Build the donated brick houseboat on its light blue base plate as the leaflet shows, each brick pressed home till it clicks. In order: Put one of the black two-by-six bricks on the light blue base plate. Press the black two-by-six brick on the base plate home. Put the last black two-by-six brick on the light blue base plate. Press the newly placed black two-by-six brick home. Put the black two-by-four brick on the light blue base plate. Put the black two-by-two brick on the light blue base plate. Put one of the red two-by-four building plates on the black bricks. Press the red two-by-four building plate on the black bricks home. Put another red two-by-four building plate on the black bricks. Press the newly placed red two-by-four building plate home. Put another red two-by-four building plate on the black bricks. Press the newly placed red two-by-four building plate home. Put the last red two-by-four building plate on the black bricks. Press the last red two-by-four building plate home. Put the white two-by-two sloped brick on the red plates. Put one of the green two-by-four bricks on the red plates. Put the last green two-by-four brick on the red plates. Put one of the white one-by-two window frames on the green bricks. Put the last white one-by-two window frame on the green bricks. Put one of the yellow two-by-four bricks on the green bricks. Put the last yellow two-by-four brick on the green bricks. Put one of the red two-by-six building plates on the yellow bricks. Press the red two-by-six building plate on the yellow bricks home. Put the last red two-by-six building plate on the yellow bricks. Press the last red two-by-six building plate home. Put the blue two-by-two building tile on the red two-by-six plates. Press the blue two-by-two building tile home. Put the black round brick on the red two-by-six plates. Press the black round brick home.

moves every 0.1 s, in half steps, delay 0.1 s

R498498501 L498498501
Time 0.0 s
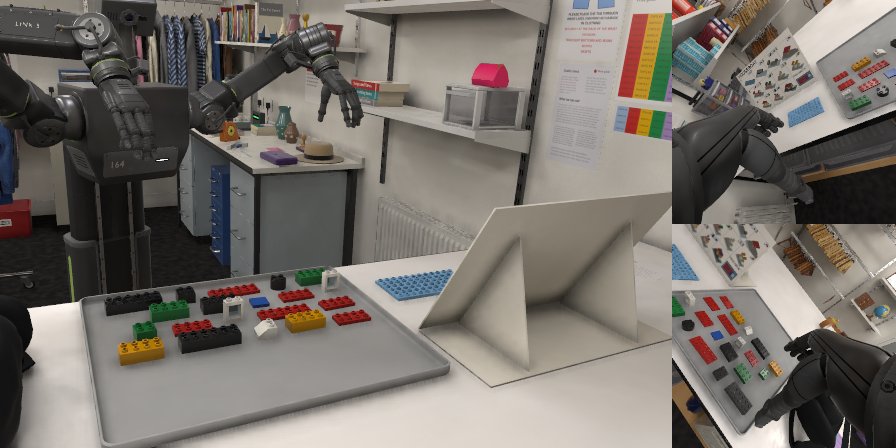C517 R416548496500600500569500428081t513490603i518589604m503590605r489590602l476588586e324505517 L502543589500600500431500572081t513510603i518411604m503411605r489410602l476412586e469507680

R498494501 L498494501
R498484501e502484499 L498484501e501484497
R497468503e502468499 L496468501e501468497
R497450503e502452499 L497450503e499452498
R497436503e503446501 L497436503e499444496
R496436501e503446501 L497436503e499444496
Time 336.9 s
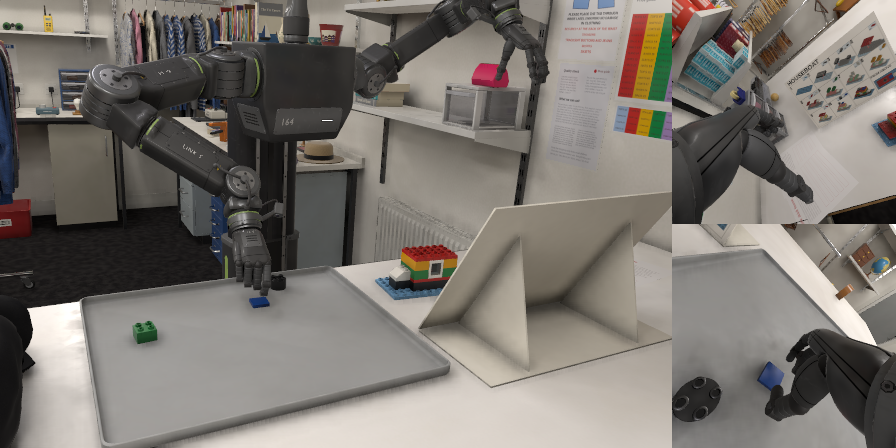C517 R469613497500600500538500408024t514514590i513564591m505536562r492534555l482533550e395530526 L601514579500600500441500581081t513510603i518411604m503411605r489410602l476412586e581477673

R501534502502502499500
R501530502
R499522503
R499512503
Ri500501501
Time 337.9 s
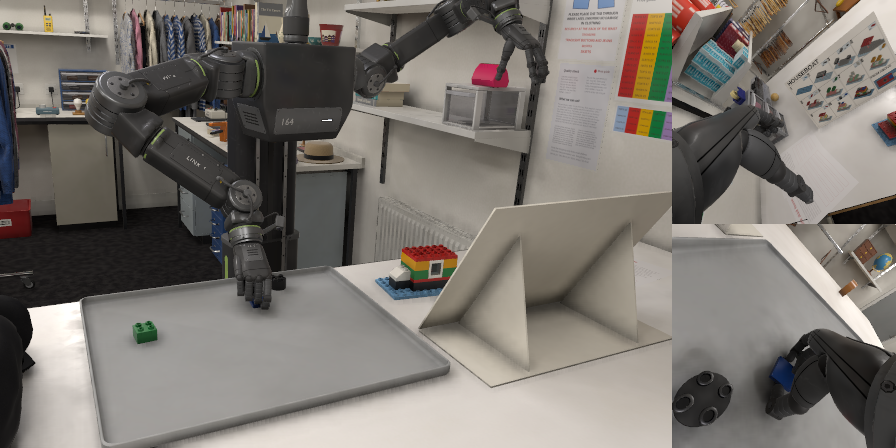C517 R470619497500600500537500407021t513516590i514563591m505536562r492534555l482533550e398533525 L601514579500600500441500581081t513510603i518411604m503411605r489410602l476412586e581477673

Ri500496501
Rt500502500i500496501
Rt500501500i500499500
Rt501507499i501493499m500500498r500500498l500500498
Rt501513496i502487495m500500497
Rt502515496i503486495r500500497l501500498
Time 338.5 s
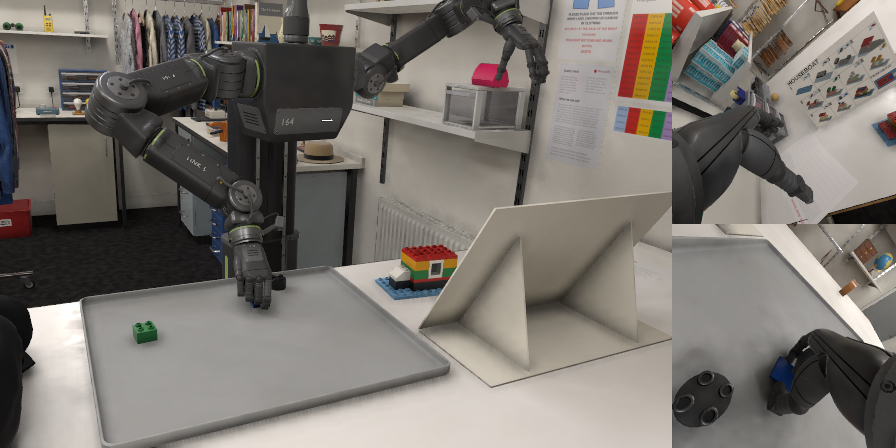C517 R470619497500600500537500407016t513519590i514559590m505536561r492534554l482533549e398533525 L601514579500600500441500581081t513510603i518411604m503411605r489410602l476412586e581477673

Rt502516495i503484494m500500497l501501498
Rr500500498
Rt502516495m500500497r500500498l500500498
Rr500500498l500500498
hold
Rt502517494m500500498r500500498l500500498
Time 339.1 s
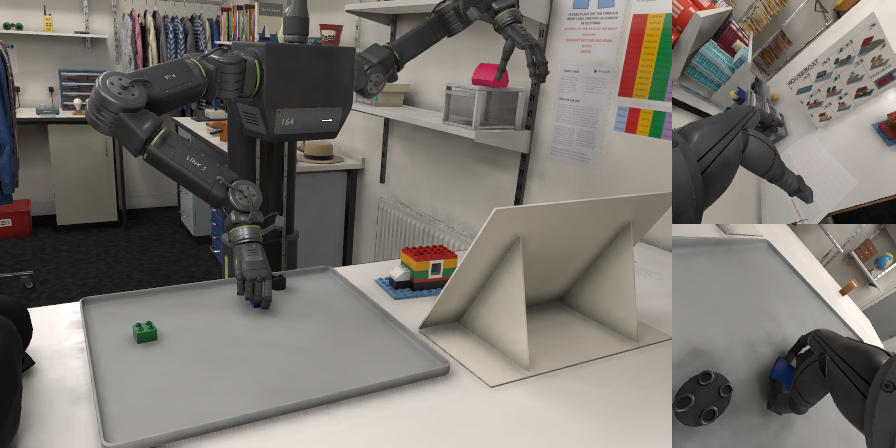C517 R470619497500600500537500407016t514519590i515559590m505537556r492534550l482534546e398533525 L601514579500600500441500581081t513510603i518411604m503411605r489410602l476412586e581477673

R498504501
R498496501
R498484501m500501498r500501499l500501499
R499466503
R499446503
R504422505
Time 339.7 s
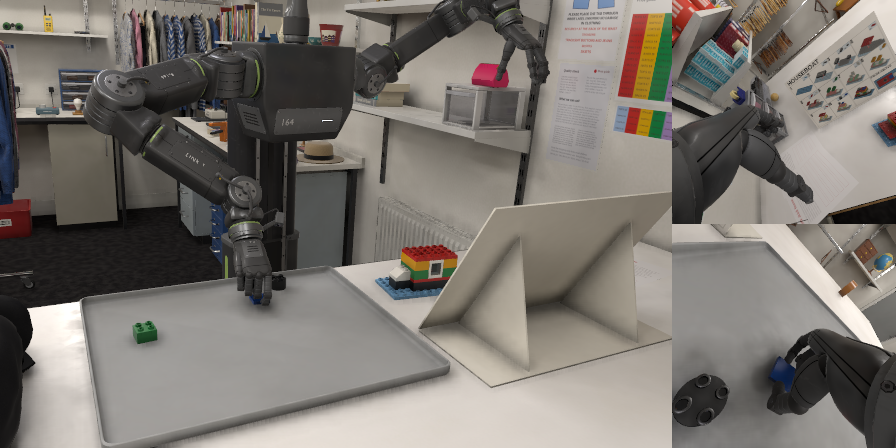C517 R470616497500600500537500407016t514519591i515559591m505537553r492534548l482535543e397532525 L601514579500600500441500581081t513510603i518411604m503411605r489410602l476412586e581477673

R514404508r499501499l500501499
R536398516
R561404526e533474479
R591428536500502500500e566482460
R608452542e599490450
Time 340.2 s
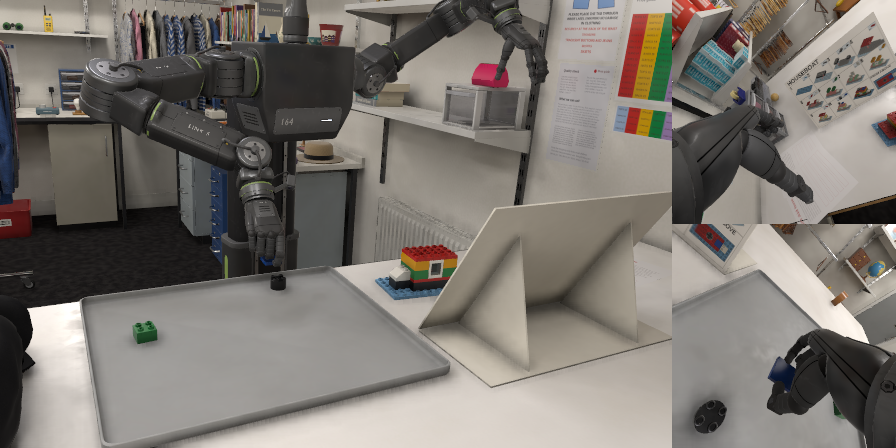C517 R476597500500600500537500407016t514519591i515559591m505538553r491535547l482536543e395527526 L601513579500600500441500581081t513510603i518411604m503411605r489410602l476412586e581477673

R618474547e617500449
R622486550e629504455
R622490552500502500500e644490462
R622492552e654468471
R622492550e663448485 Le499498498
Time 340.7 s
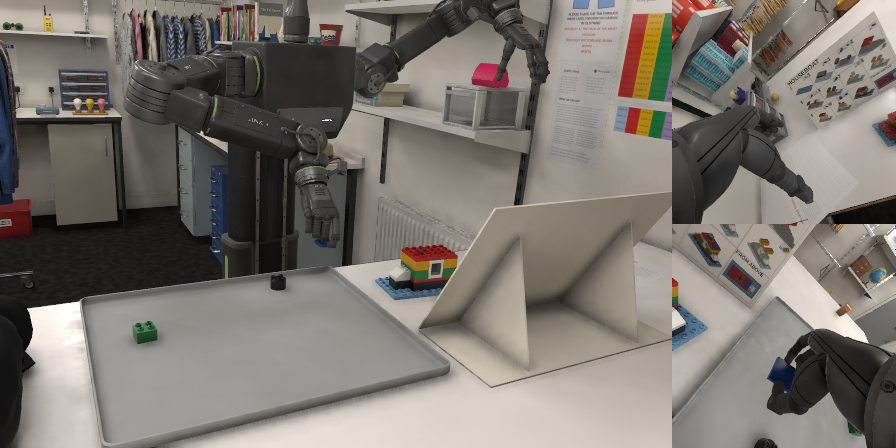C517 R502592510500600500536500407016t514519591i515559591m505538553r491535547l482536543e419525516 L601514579500600500441500581081t513510603i518411604m503411605r489410602l476412586e581477673

R624490549e663438500
R624490549e665436518
R621490548500502500500e658438534
R613494545e640462541
R604500542499502498500e616490541
